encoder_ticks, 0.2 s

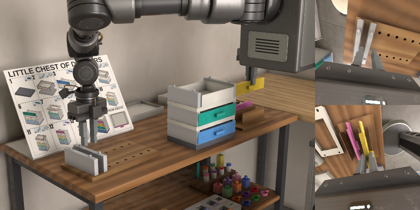R joints 99 37 -119 140 -69 -12 101, 351 -253 947, 0 0 -100, -100 6 0, 9. L joints 94 58 -124 100 -60 -3 -49, 458 454 875, 0 0 -100, 0 -100 0, 24. Torso joints 797. Camera -586 1286 1361, 65 -71 -28, -74 -68 0
3180,2472,694,3637,1268,1906,3202,9,3114,2710,643,3187,1368,2009,1485,24,797

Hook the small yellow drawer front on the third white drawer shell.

3266,2442,732,3625,1263,2024,3231,0,3107,2709,642,3184,1374,2007,1483,24,801
